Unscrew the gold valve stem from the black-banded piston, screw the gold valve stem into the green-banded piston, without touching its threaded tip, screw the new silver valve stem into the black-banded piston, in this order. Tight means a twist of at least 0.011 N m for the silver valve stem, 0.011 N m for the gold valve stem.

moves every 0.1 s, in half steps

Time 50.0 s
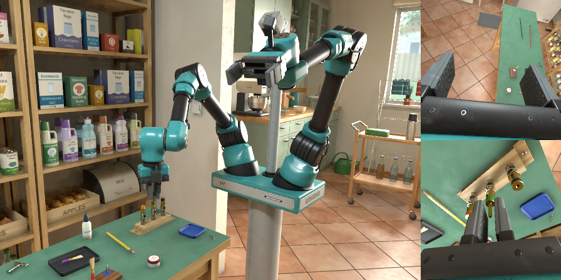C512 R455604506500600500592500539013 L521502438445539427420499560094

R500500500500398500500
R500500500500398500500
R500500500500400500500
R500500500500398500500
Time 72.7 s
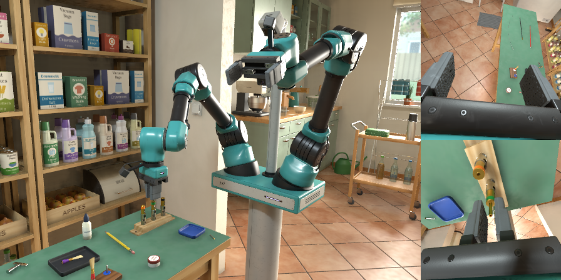C512 R454604506500600500423500564014 L521502438445539427420499560094

R500500500500426500500
R500500500500468500500
hold
R500500500500500500486
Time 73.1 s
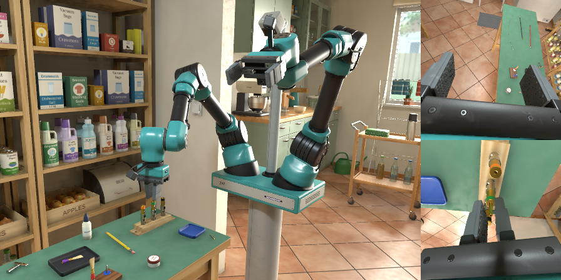C512 R454604506500600500406500535014 L521502438445539427420499560094

hold
hold
hold
hold
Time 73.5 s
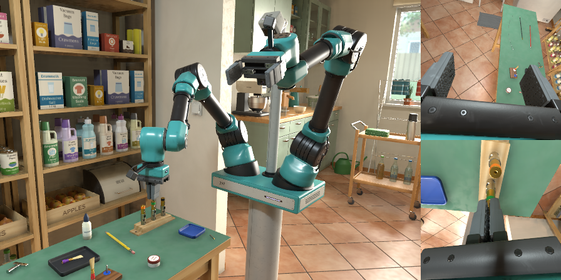C512 R455604506500600500406500535003 L521502438445539427420499560094

R500500500500528500500
R500500500500570500500
R500500500500594500500
R500500500500600500500
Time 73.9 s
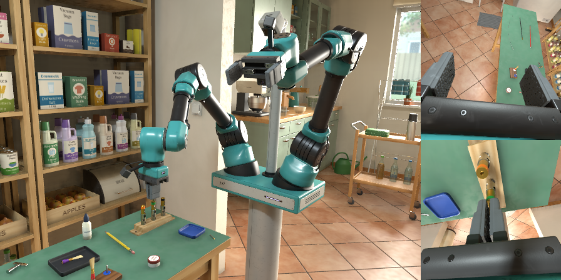C512 R455604506500600500430500572003 L521502438445539427420499560094

R500500500500602500500
R500500500500600500500
R500500500500602500500
R500500500500602500500
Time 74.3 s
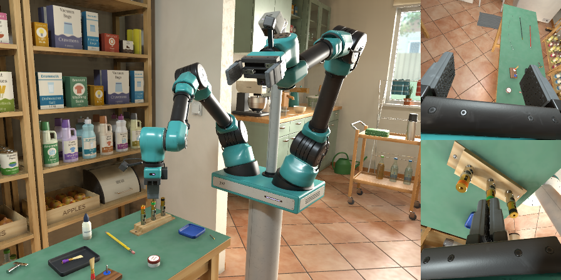C512 R455604506500600500500500600003 L521502438445539427420499560094

R500500500500602500500
R500500500500600500500
R500500500500602500500
R500500500500600500500
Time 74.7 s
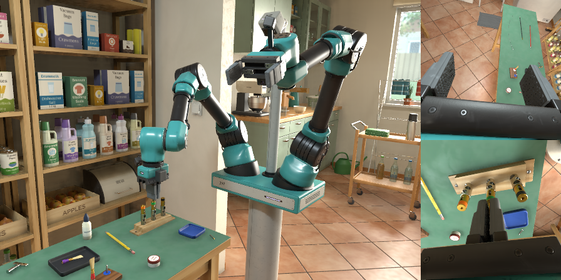C512 R455604506500600500570500571003 L521502438445539427420499560094

R500500500500602500500
R500500500500604500500
R500500500500600500500
R500500502500602500500
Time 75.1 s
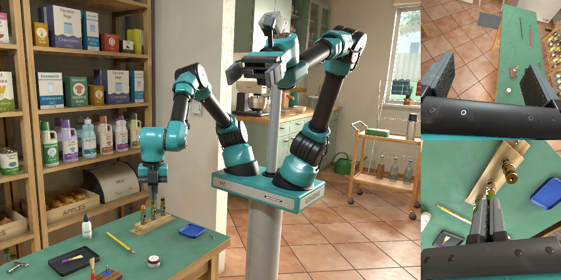C512 R455604506500600500600500502003 L521502438445539427420499560094

R500500502500602500500
R500500500500600498500
R500500500500600498500
R500500500500602500500
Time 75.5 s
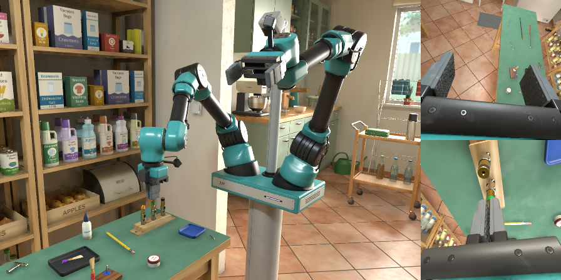C512 R454604506500600500572500431003 L521502438445539427420499560094

R500498500500600500500
R500498500500602500500
R500498500500600500500
R500498500500602500500
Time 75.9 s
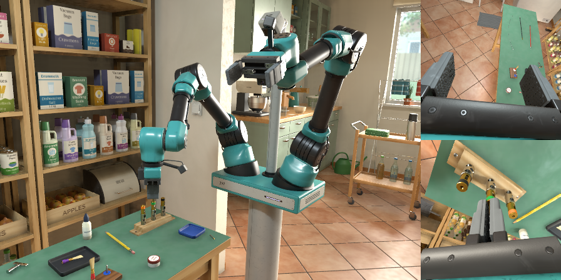C512 R454604506500600500503500400003 L521502438445539427420499560094

R500498500500602500500
R500498500500602500500
R500498500500600500500
R500498500500602500500
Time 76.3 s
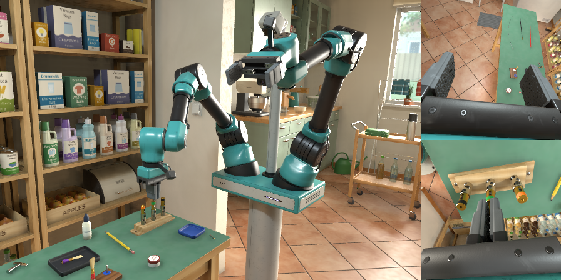C512 R454604506500600500433500426003 L521502438445539427420499560094

R500498500500602500500
R500498500500590502511
R500498500500552502500
R500500500500516500500
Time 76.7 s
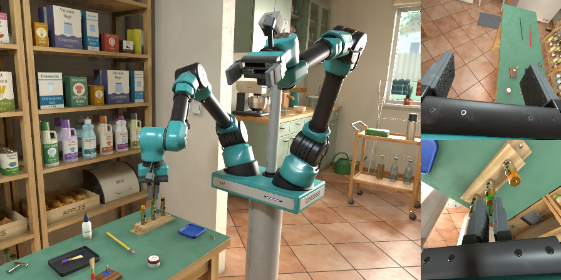C512 R454603506500600500403500478014 L521502438445539427420499560094

hold
hold
hold
R500500500500456500500
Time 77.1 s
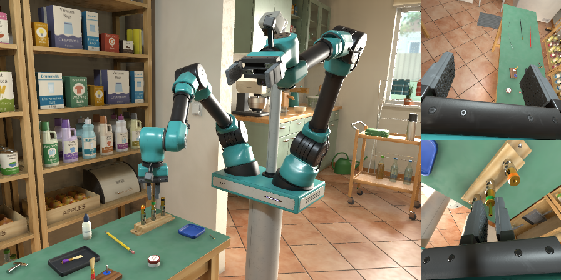C512 R454604506500600500402500478014 L521502438445539427420499560094

R500500500500414500500
R500500500500400500500
R500500500500400500500
R500500500500398500500
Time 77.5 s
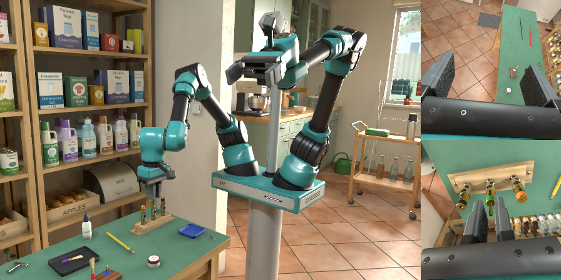C512 R454604506500600500447500415014 L521502438445539427420499560094

R500500500500398500500
R500500500500396500500
R500500500500398500500
R500500500500400500500
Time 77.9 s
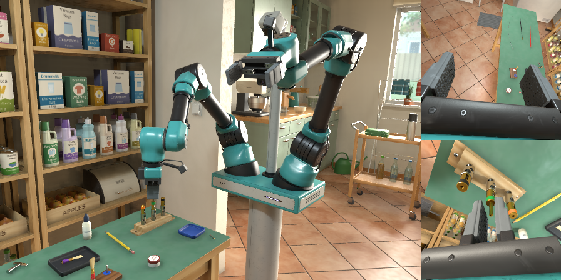C512 R454604506500600499523500403014 L521502438445539427420499560094

R500500500502400500500
R500500500502400500500
R500500500500400498500
R500500500500400498500
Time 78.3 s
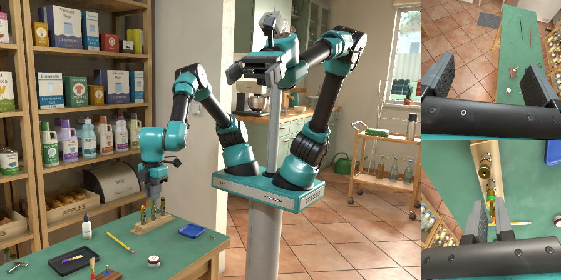C512 R454604506500600500584500446014 L521502438445539427420499560094

R500500500500398500500
R502500500500398500500
R500500500500396500500
R500500500500398500500
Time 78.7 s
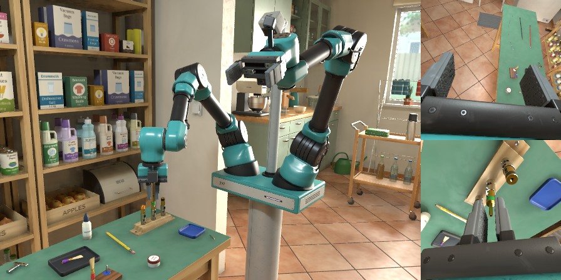C512 R454604506500600500598500521014 L521502438445539427420499560094

R500500500500400500500
R500500500500400500500
R500500500500398500500
R500500500500398500500
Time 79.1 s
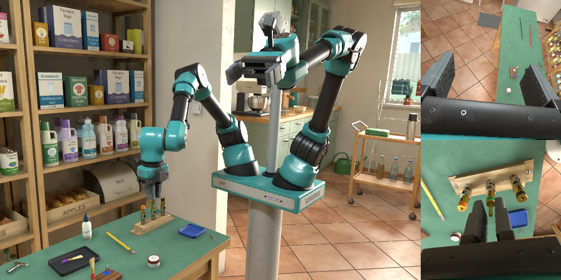C512 R454604506500600500556500583014 L521502438445539427420499560094

R500500500500396500500
R500500500500398500500
R500500500500398500500
R500500500500400500500
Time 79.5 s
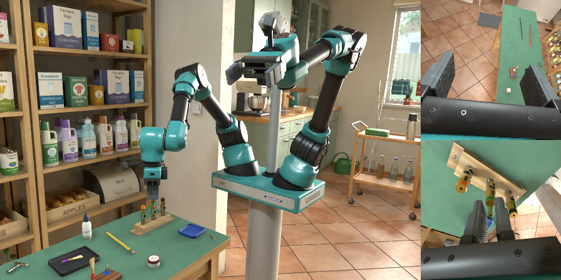C512 R454604506500600500482500598014 L521502438445539427420499560094

R500500500500398500500
R500500500500398500500
R500500500500398500500
R500500500500400500500
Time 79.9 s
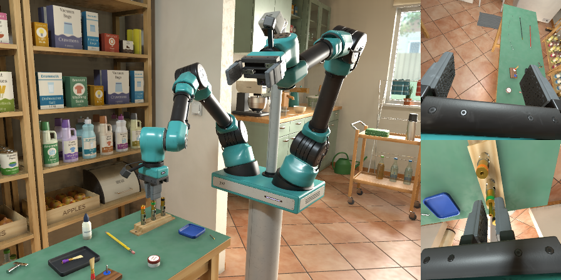C512 R455604506500600500418500558014 L521502438445539427420499560094

R500500500500426500500
R500500500500464500500
hold
R500500500500500500496
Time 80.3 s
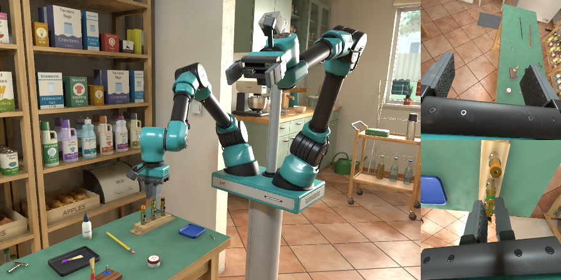C512 R455604506500600500406500535014 L521502438445539427420499560094

hold
R500500500500502500496
R500500500500502500497
R500500500500500500497
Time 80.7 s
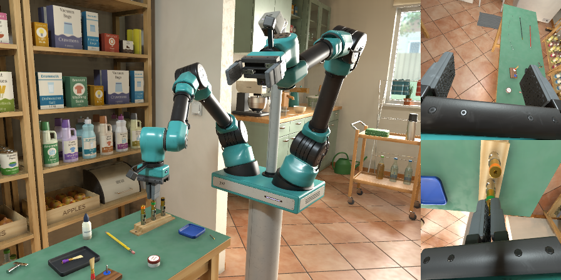C512 R455604506500600500407500536004 L521502438445539427420499560094

hold
hold
R500500500500528500497
R500500500500568500500
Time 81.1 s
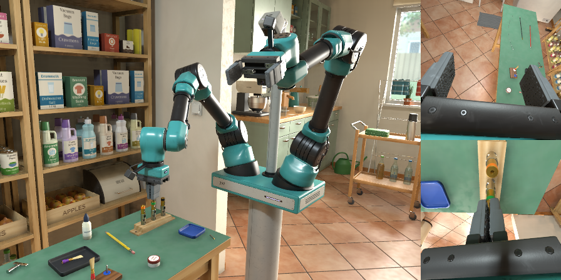C512 R455604506500600500413500550003 L521502438445539427420499560094

R500500500500594500500
R500500500500602500505
R500500500500604500500
R500500500500600500500
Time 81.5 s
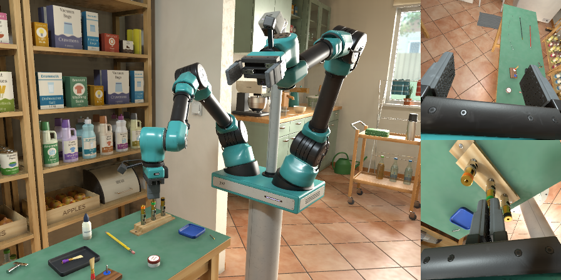C512 R455604506500600500472500596003 L521502438445539427420499560094

R500500500500600500500
R500500500500604500500
R500500500500600500500
R500500500500600500500
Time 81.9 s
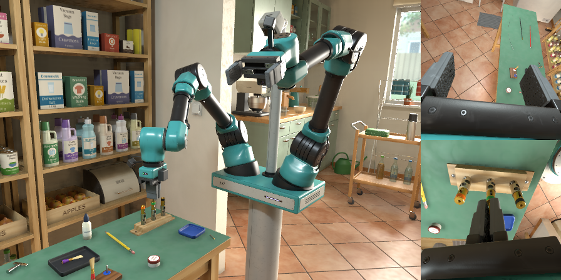C512 R455604506500600500547500588003 L521502438445539427420499560094

R500500500500600500500
R500500500500602500500
R500500500500602500500
R500500502502602500500
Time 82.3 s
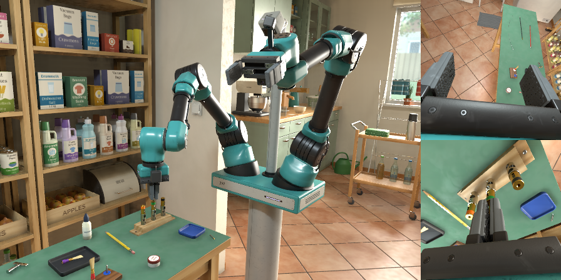C512 R455604506500600500596500529003 L521502438445539427420499560094

R500500502500600500500
R500500500500600500500
R500500500500600498500
R500500500500602500500
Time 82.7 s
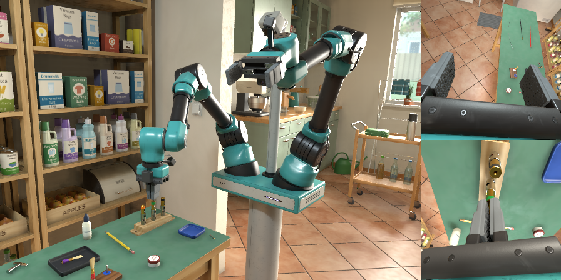C512 R454604506500600500589500455003 L521502438445539427420499560094

R500500502500604500500
R500500500500600500500
R500500500500602500500
R500500500500604500500
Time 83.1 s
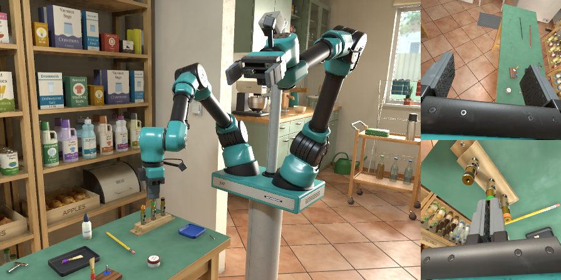C512 R454604506500600500532500405004 L521502438445539427420499560094

R502500500500602500500
R500500500500602500500
R500500500500600500500
R500500500500604500500
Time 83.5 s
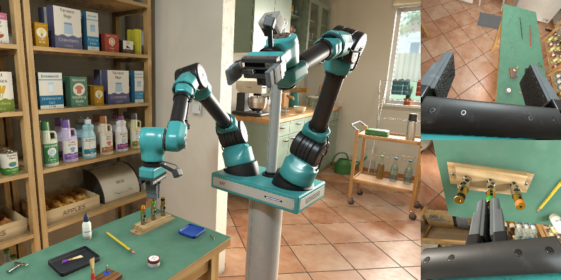C512 R454604506500600500456500410004 L521502438445539427420499560094

R500500500500602500500
R500500500500600500500
R500500500500602500500
R500500500500588502500
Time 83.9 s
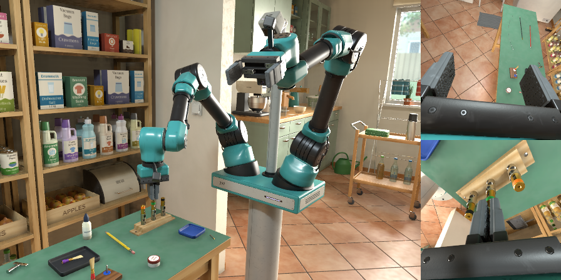C512 R454604506500600500406500465004 L521502438445539427420499560094

R500500500500552502500
hold
hold
R500500500500500500518
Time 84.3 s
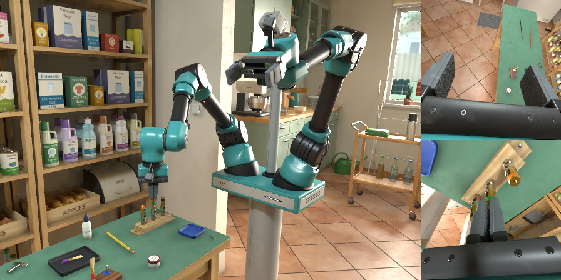C512 R454604506500600500402500479004 L521502438445539427420499560094

hold
hold
hold
R500498500 L500500500500500500460
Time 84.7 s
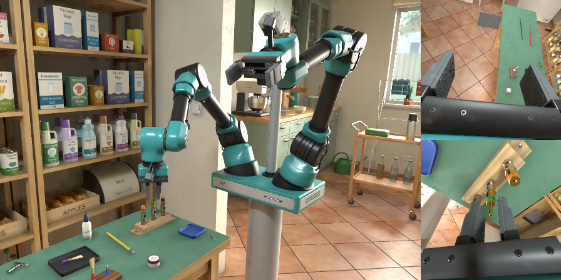C512 R455604506500600500402500479021 L521502438445539427420499560094

R500480500 L497516506511496507460
R500456500500498500500 L494540515530490520460
R499446506494478499500 L489568525549480530460
R500450516486450500500 L486592535562472535460
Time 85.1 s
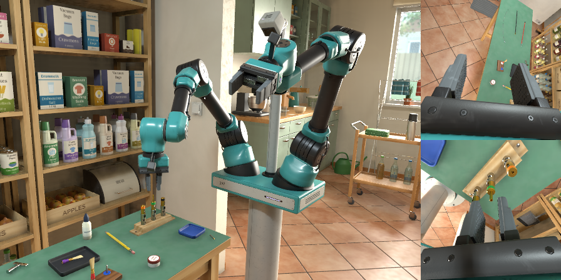C512 R454595507500600497406499467021 L519513442445549433417471547059

R501462522482430502500 L483606540567468534500
R503472525478418501500 L483610542565466528500
R501480524478418501500 L483606540558468519500
R501482522478422501500 L488596537549470512500
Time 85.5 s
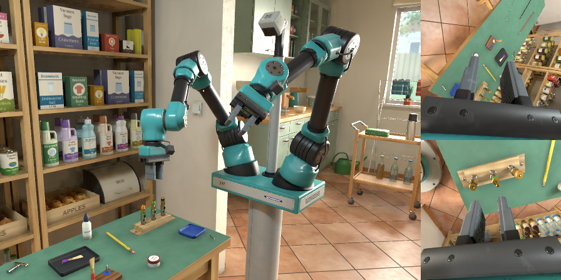C512 R455589512504598481440488421021 L516536450449567447419442505032

R503482523477424503500 L488594535544472505500
R503480525477424507500 L486594535540472501500
R503480525477428509500 L488592535537474496500
R501480524473430511500 L490590535533476492500
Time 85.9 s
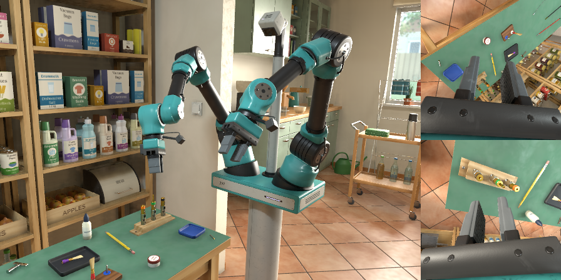C512 R456585517513594469492469405021 L514556458459581459421446471032

R503478527470434515500 L490584533529480489500
R503478527470438517500 L488584533526482487500
R501480524470440517500 L488582533522484484500
R501480524470440517500 L490582535520486482500
